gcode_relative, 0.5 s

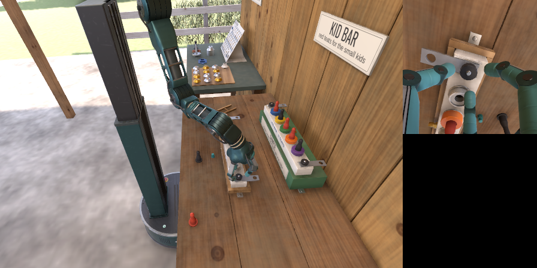R 330 -380 90, 0 -1 -100, -95 30 0, 48, tips 0 -33 152, 28 16 152, -28 16 152. Base. Camera 155 -908 747, 5 77 -64, 99 -11 -5

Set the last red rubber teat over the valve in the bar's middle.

G91 G1 X-66.1 Y-43.1 Z4.1 A0.0 B0.1 C-7.0 S48.0
